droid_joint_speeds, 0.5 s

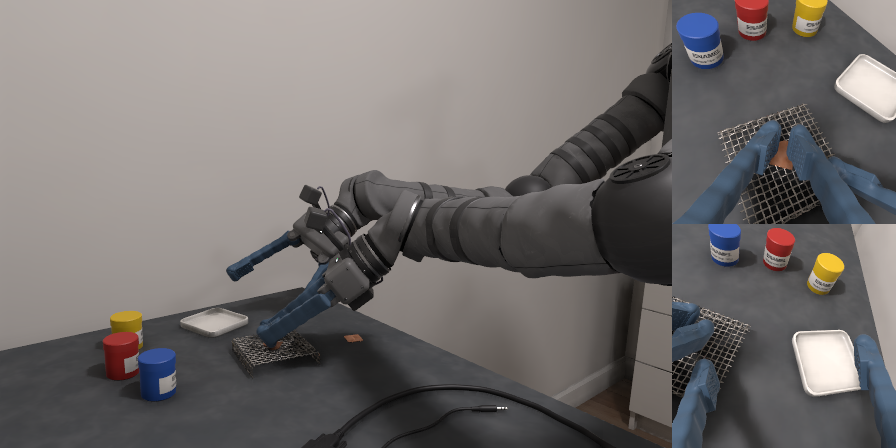R joints 44 -6 -33 58 46 -53 150, 748 111 62, 59 55 -59, 80 -47 37, 124. L joints 56 35 -79 92 33 -77 -79, 702 199 41, 77 11 -63, 14 -99 0, 8. Camera 472 874 332, 20 -96 -19, -98 -20 1

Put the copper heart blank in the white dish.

[0.00, 0.00, 0.00, 0.00, 0.00, 0.00, 0.00, 0.00, -0.01, 0.11, -0.03, 0.13, -0.01, 0.10, -0.08, 0.93]
